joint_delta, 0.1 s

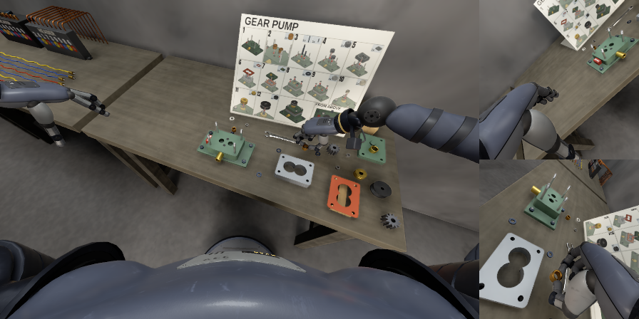R joints 84 68 -99 112 97 -42 -23, 472 -222 925, -1 1 -100, 49 87 0, 5, tips 18 32 107, 18 60 108, 6 45 63, -10 43 56, -22 42 51. L joints 75 102 -62 121 106 -63 -10, 400 399 1093, 0 0 -100, -87 50 0, 96, tips 15 12 123, 21 -106 124, 4 -106 125, -13 -107 122, -28 -104 102. Torso joints 709. Base. Head 1 58. Camera 118 1 1405, 52 1 -85, 2 -100 0

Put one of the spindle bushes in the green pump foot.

R513421515486469487585495t501511494i502489494m500500501r500500500l501500501 L500501500500501500499500 B500500500
